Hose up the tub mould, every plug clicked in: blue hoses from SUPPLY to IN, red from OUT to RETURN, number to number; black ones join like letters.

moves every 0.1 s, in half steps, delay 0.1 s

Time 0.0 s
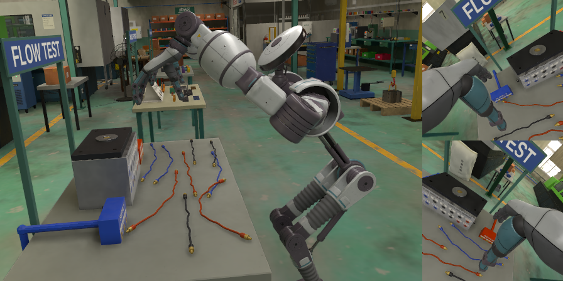C516 R448560720500600500401500488119t521486652i530630654m506630655e503552826 L456556580501600499599499512119t521514652i530370654m506370654e560568534

hold
Ri499500500m500498500
Ri497500500m500476498
Ri494500500m501446482
Ri493500499m502433454
Rm502452448
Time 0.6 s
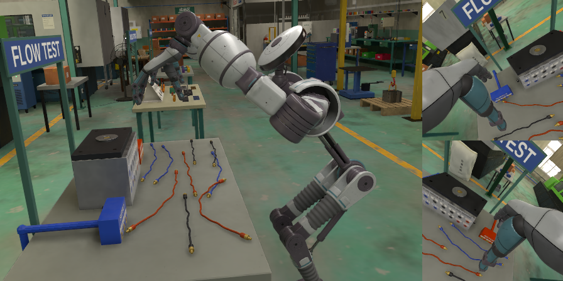C516 R448560720500600500401500488102t521486652i525629653m506589645e503552826 L456556580501600499599499512119t521514652i530370654m506370654e560568534

Rm502479463
hold
Rm501498492
Rm500500494
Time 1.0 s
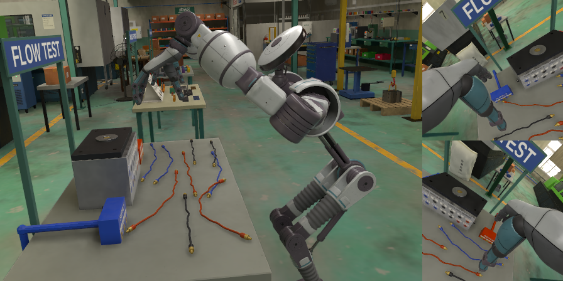C516 R448560720500600500401500488083t521486652i522625654m508554598e503552826 L456556580501600499599499512119t521514652i530370654m506370654e560568534

hold
R498500501501498502500
R494498500499496504500
R487496500499494509500
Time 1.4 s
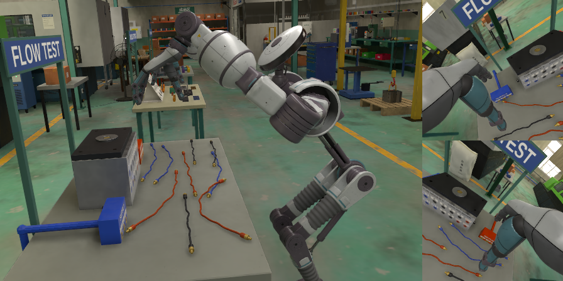C516 R447560720499600500401499486084t521486652i522625654m508555593e503552826 L456556580501600499599499512119t521514652i530370654m506370654e560568534

R483494499499494511500
R479492501501492515500
R475488500500488519500e511504515
R472486503501484523500e518504522
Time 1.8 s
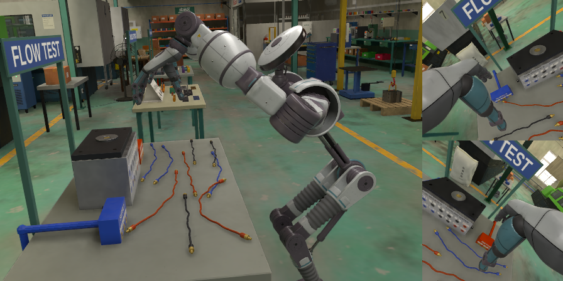C516 R442558720489599500403489481084t521486652i522625654m508555593e504553828 L455556580501600499599499512119t521514652i530370654m506370654e560568534

R470482504500482525500e517506520
R466478505501482529500e515512520
R464474506505480534500e516516524
R464470506507478540500e518516523
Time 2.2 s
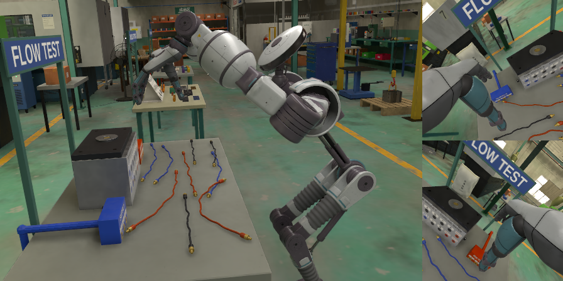C516 R435553721470595499410471468084t521486652i522625654m508555593e507555832 L456556580501600499599499512119t521514652i530370654m506370654e560568534

R465466508510478543500e521516527
R467460509513476546500e525516530
R470454512516474549500e527518531
R474450511520474553500e530518534
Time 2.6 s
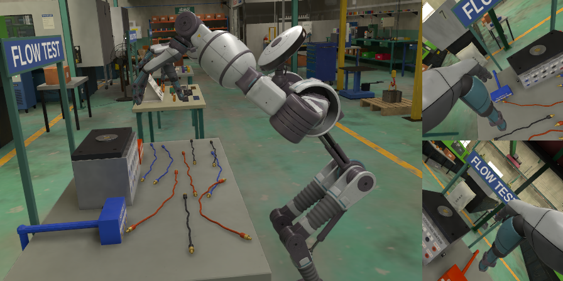C516 R427545722442582500429450450084t521486652i522625654m508555593e512558837 L456556580501600499599499512119t521514652i530370654m506370654e560568534

R480446511523474556500e530520532
R487442511527474561500e532522534
R497440509530474564500e535524535
R507442508535476568500e537524534
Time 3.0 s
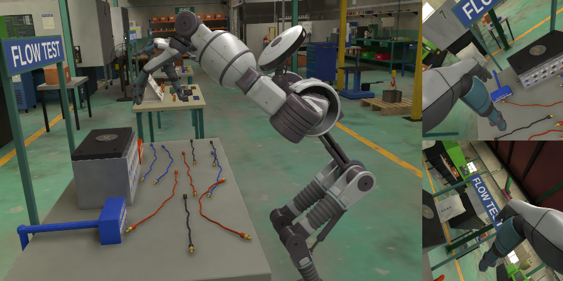C516 R423532724415552500463439430084t521486652i522625654m508555593e518561843 L456556580501600499599499512119t521514652i530370654m506370654e560568534

R519442506540476571500e538522532
R531446504543478572500e541524535
R542450501546480575500e540524531
R556458496549480577500e542524530
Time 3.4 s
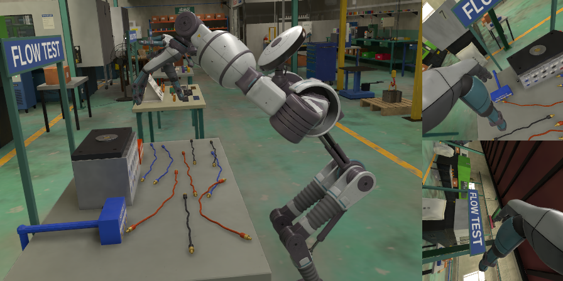C516 R428518725400505495502454411084t521486652i522625654m508555593e526565850 L455556580501600499599499512119t521514652i530370654m506370654e560568534

R565468493551482578500e544524532
R575478490554482579500
R583494485554482581500
R591510482557482582500
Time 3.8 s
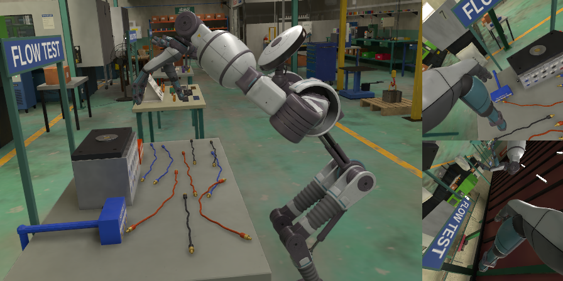C516 R443512722412458476527498404084t521486652i522625654m508555593e535570856 L456556580501600499599499512119t521514652i530370654m506370654e560568534

R594522484560484585500
R589530489562488591500
R574534494561494594500
R555536501559498590500
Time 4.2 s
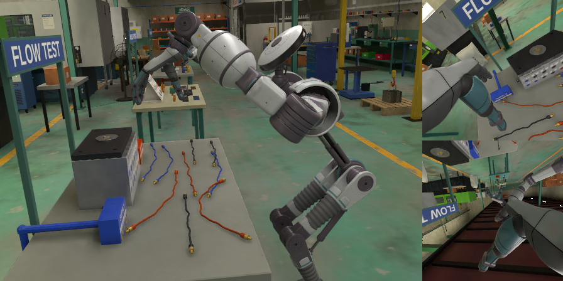C516 R462516718451431446517553417084t521486652i522625654m508555593e544575860 L456556580501600499599499512119t521514652i530370654m506370654e560568534

R539538504558502586500
R525544511557504584500
R515552514556504580500
R507560521557502576500
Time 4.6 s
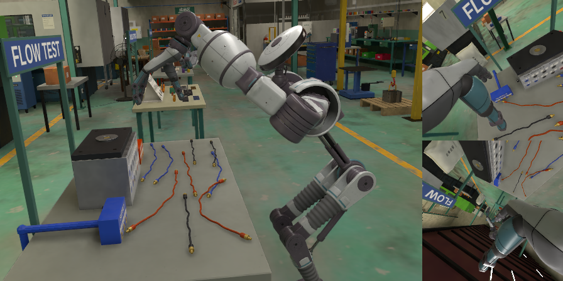C516 R470525719489441420475579444084t521486652i522625654m508555593e549576863 L456556580501600499599499512119t521514652i530370654m506370654e560568534

R500566525559502571500
R492572532560504566500
R485574539561504562500
R477574546561502558500
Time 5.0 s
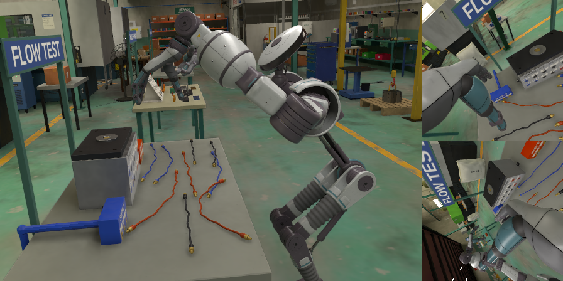C516 R470541724508478403436574478084t521486652i522625654m508555593e553578864 L455556580501600499599499512119t521514652i530370654m506370654e560568534

R473570553559502552500
R469568559559504546500
R467566566558504542500
R466560568557504538500
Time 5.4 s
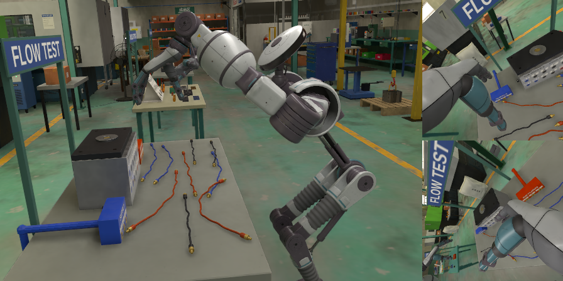C516 R464557736506521402414551506084t521486652i522625654m508555593e557579865 L455556580501600499599499512119t521514652i530370654m506370654e560568534

R467554572553504533500
R469546571551504527500
R470540573548504524500
R473534570545506521500
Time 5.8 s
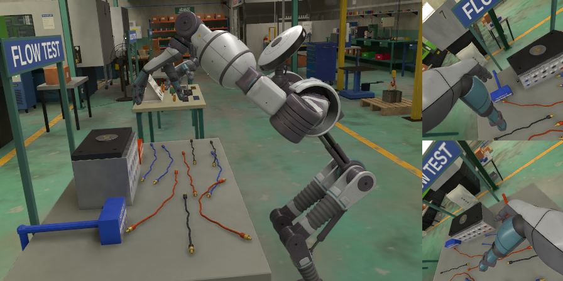C516 R457568751496554416406527522084t521486652i522625654m508555593e560580866 L456556580501600499599499512119t521514652i530370654m506370654e560568534

R476530567541506516500
R479524564538506513500
R482520559534504512500
R485516551528504510500
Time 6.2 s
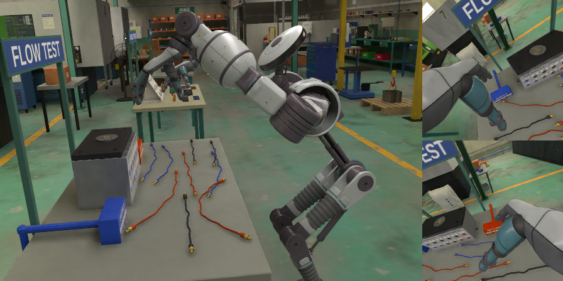C516 R452574766486573434405510531084t521486652i522625654m508555593e562581867 L456556580501600499599499512119t521514652i530370654m506370654e560568534

R489512544525504506500
R491508537521504506500
R492506528516502505500
R496506520511502503500
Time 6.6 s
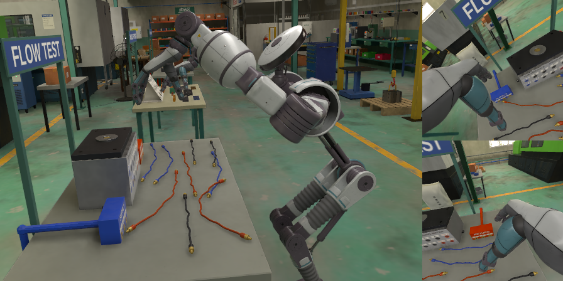C516 R450577774482582445406501534084t521486652i522625654m508555593e563581867 L456556580501600499599499512119t521514652i530370654m506370654e560568534

R497502511
hold
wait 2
R500500500 Lm500501500
Li498500500m500518500
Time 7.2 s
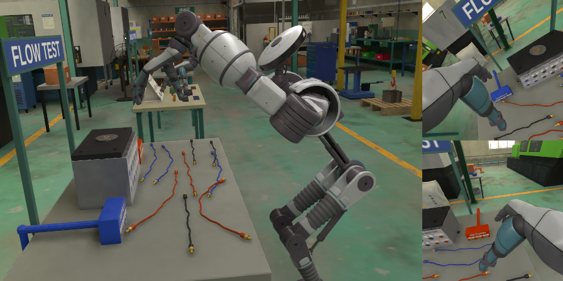C516 R449577776481583447406500534084t521486652i522625654m508555593e563581867 L456556580501600499599499512119t521514652i530370654m506370654e560568534

Li495500500m500550485
Li493500499m502566457
Li494500499m503553443
Lm503525456
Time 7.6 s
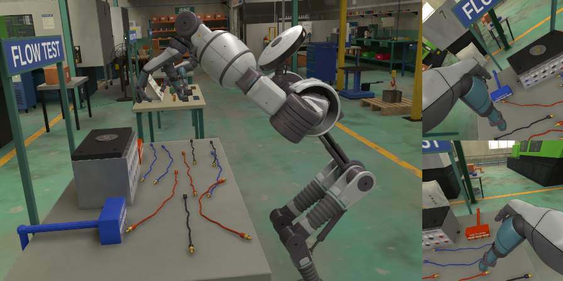C516 R449577776481583447406500534084t521486652i522625654m508555593e563581867 L456556580501600499599499512092t521514652i524371653m506432626e560568534

hold
Lm500501493
Lm500500498
hold
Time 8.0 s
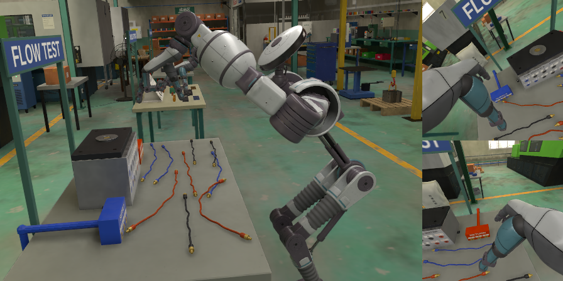C516 R449577776481583447406500534084t521486652i522625654m508555593e563581867 L456556580501600499599499512086t522514652i522371653m509445593e560568534

L498500501
L496502501499502503500
L492502503497504505500
L489504504497504505500
L482504504496506508500e502500499
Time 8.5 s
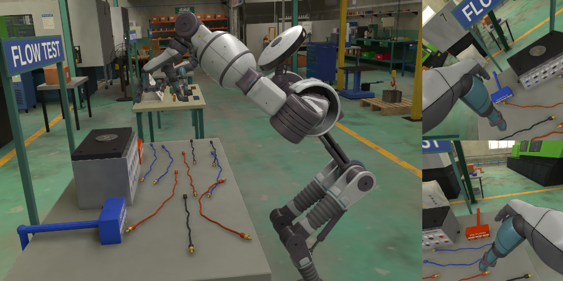C516 R449577776481583447406500534084t521486652i522625654m508555593e563581867 L454556580498600498599502510086t522514652i522371653m509445593e560569534

L477506506495508510500e508498497
L475506508494510513500e509498497
L473508509492510515500e508500497
L470508510491512518500e511500496
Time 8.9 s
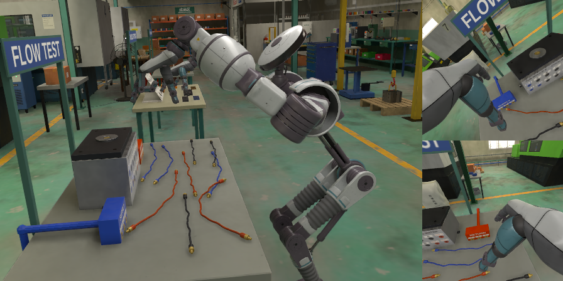C516 R449577776481583447406500534084t521486652i522625654m508555593e563581867 L449557582490599494599510503086t522514652i522371653m509445593e561568534

L466510513489514518500e509502497
L465508516490518520500e508502497
L464510518489520523500e511504496
Re503496501 L463510521487520523500e515504495
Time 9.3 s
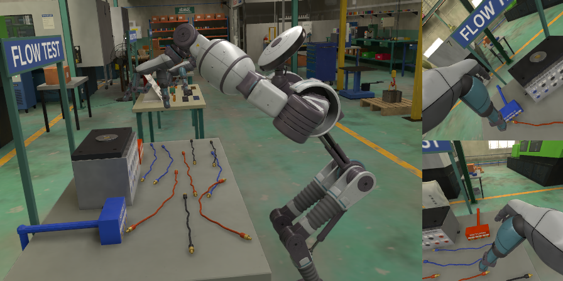C516 R449577776481583447406500534084t521486652i522625654m508555593e563582867 L441559585476596488597523491086t522514652i522371653m509445593e563568533

L463510523485522526500e511504496
L463508527484524528500e513502496
L465512528482526529500e515506495
L469510533478528530500e515504495
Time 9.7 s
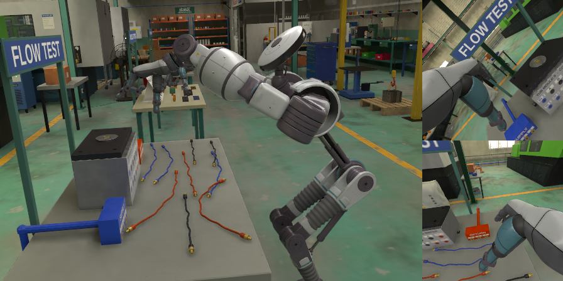C516 R449577776481583447406500534084t521486652i522625654m508555593e563581867 L433560590457589483588538472086t522514652i522371653m509445593e565569532

L473512534475530532500e517506494
L477506537472532535500e519506494
L482504535465536539500e523510492
L488496534456536544500e525512492
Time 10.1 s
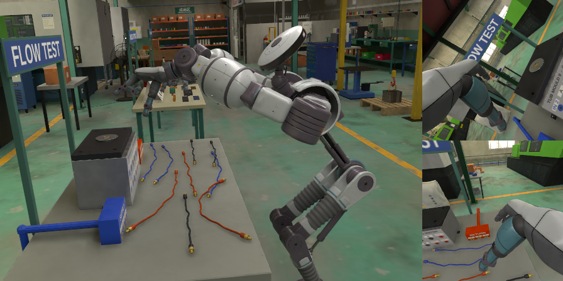C516 R449577776481583447406500534084t521486652i522625654m508555593e563581867 L427561597434572478569547446086t522514652i522371653m509445593e569570531

L495488529445536550500e530512490
L499476522433534558500e531508492
L503460509420530564500
L506448500413522567500
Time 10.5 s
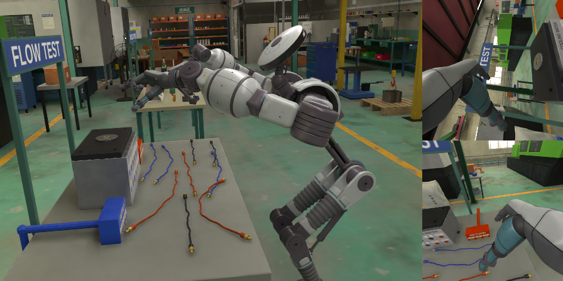C516 R449577776481583447406500534084t521486652i522625654m508555593e563581867 L425556601411536474540539417086t522514652i522371653m509445593e573572529

L507442489414512564500
L506438485417504561500
L508438485418500559500
L510440486422496556500
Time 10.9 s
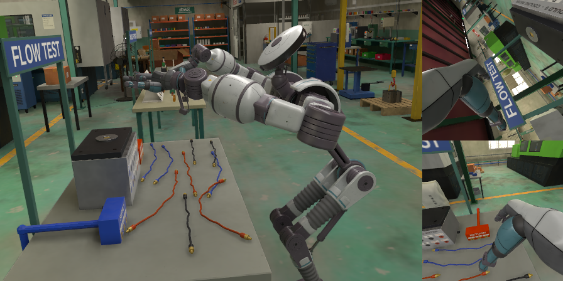C516 R449577776481583447406500534084t521486652i522625654m508555593e563581867 L426539599406473478525491404086t522514652i522371653m509445593e579574528

L515444489423494553500
L519450494423494553500
L523458501420494552500
L529468511418496551500
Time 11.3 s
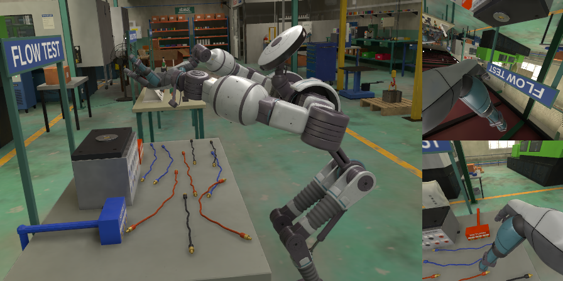C516 R449577776481583447406500534084t521486652i522625654m508555593e563581867 L431528599424435502539453421086t521514652i522371653m509445593e581575527

L537474523416498551500
L546484531413500550500e518508496
L552496537411502549500e520512496
L555512539408504547500e524510496
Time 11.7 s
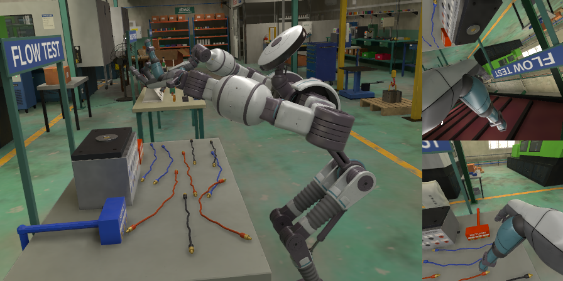C516 R449577776481583447406500534084t521486652i522625654m508555593e563581867 L440524607449426545560432457086t521514652i522371653m509445593e585576527

L557526538408508547500e526506496
L558542534409510543500
L555552526410510540500
L551564515411510536500
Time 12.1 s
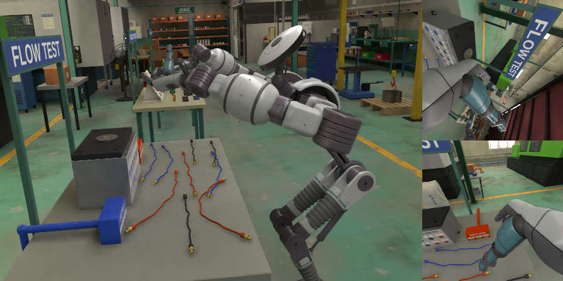C516 R449577776481583447406500534084t521486652i522625654m508555593e563581867 L453533615472457586579439495086t521514652i522371653m509445593e591577526

L546568504414510533500
L541572491417510530500
L535574478422510524500
L530572469427510520500
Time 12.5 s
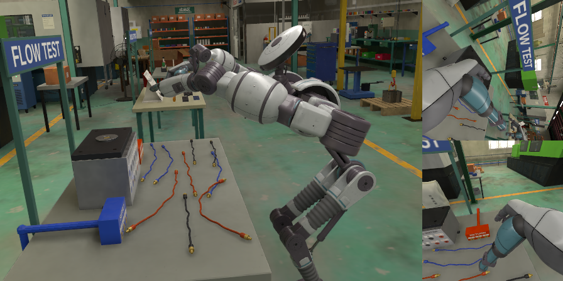C516 R449577776481583447406500534084t521486652i522625654m508555593e563581867 L462549614482507598590462520086t521514652i522371653m509445593e596579525

L527568460430508517500
L523562454435508513500
L521554449440506509500
L518550448446506508500
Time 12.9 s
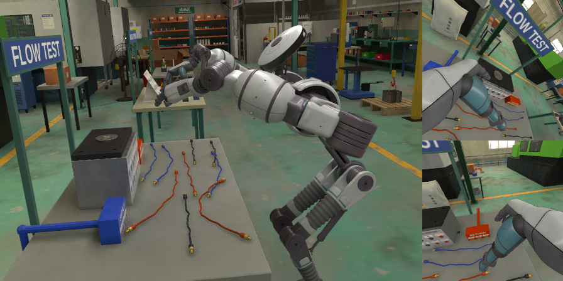C516 R449577776481583447406500534084t521486652i522625654m508555593e563581867 L467564605484548586594482528086t521514652i522371653m509445593e600580525

L516544448449504506500
L515538451455504504500
L513530456461504503500
L512526460466502501500
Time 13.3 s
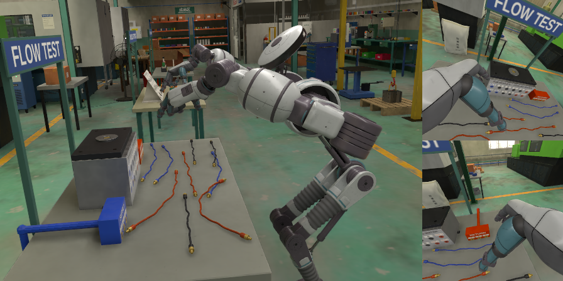C516 R449577776481583447406500534084t521486652i522625654m508555593e563581867 L470573594483572568596495529086t521514652i522371653m509445593e603581525

L510520465473502501500
L509514470478502499500
L507510477483500499500
L504506486489500499500
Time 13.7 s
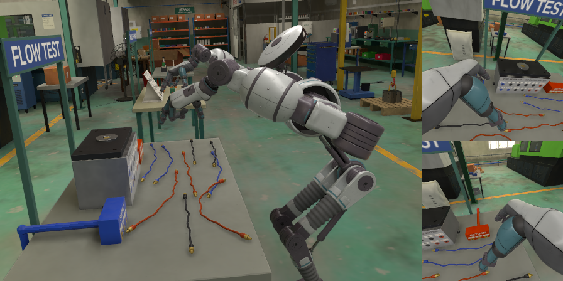C516 R449577776481583447406500534084t521486652i522625654m508555593e563581867 L472577587484582555596499529086t521514652i522371653m509445593e604581525

L503504495494500500500
hold
hold
hold
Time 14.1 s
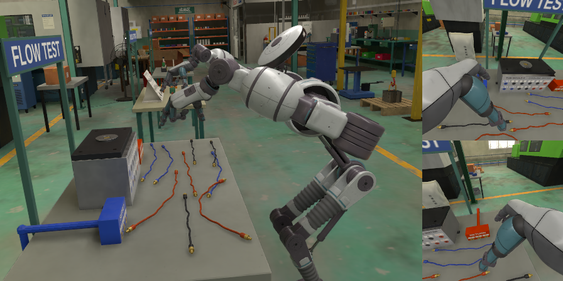C516 R449577776481583447406500534084t521486652i522625654m508555593e563581867 L472577586484583553596500529086t521514652i522371653m509445593e604581525

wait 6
B496496499
B488489498
B478481497
B470474496
